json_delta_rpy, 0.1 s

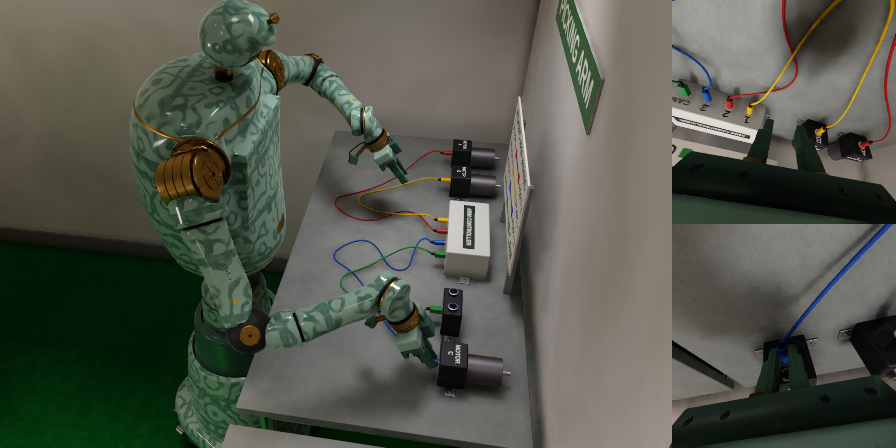R 544 -245 848, 48 0 -88, -2 100 -1, 12. L 418 331 937, 56 8 -83, -15 99 -1, 30. Base. Camera 520 -1164 1932, -15 77 -62, 98 19 -1

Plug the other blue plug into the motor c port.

{"right": {"position": {"x": -0.2, "y": -0.1, "z": 0.5}, "grip": 0.25}, "left": {"position": {"x": 3.8, "y": -6.4, "z": -1.7}, "rotation": {"roll": 0.0, "pitch": 0.0, "yaw": -0.2}}}
